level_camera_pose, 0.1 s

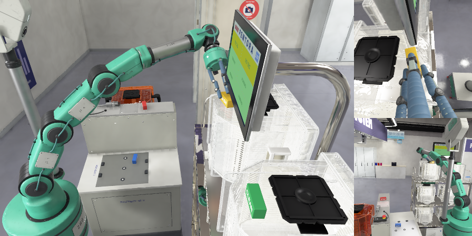R 196 480 938, 18 59 -79, -77 -41 -49, 34. Camera 988, -1 54 84, 100 1 0
R549620485518559421423459451034

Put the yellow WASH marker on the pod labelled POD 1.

R550622483519559421423459451025
